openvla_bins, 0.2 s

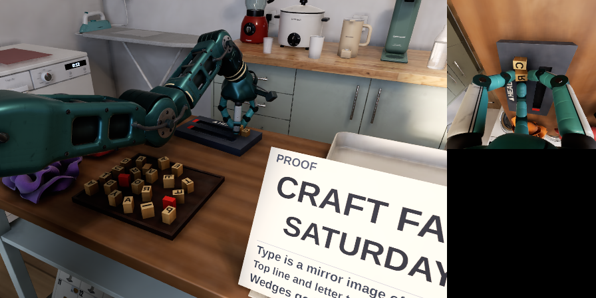R 36 -66 890, -4 78 62, -89 26 -38, 19, tips 0 -20 152, 17 10 152, -11 7 150. Base. Camera 406, 2 -88 -47

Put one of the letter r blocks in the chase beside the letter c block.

129 128 130 115 124 134 7 128 128 128 128 128 128 128 128 128 128 128 128
